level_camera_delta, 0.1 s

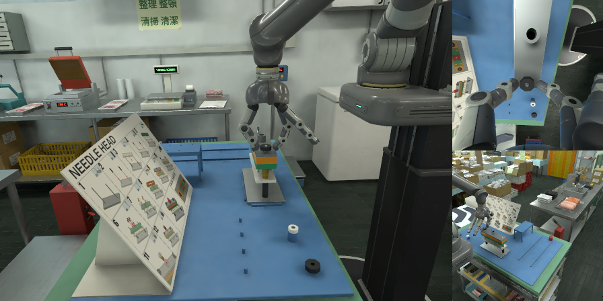R 103 265 755, 0 100 1, 100 0 3, 35, tips 0 -30 176, 30 125 157, 0 28 178, -30 125 157. Base. Camera 458, -1 35 94, 100 3 0

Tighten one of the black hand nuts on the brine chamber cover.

R501500500500452500500t500500500i500500500m500500500r500500500 B500500500
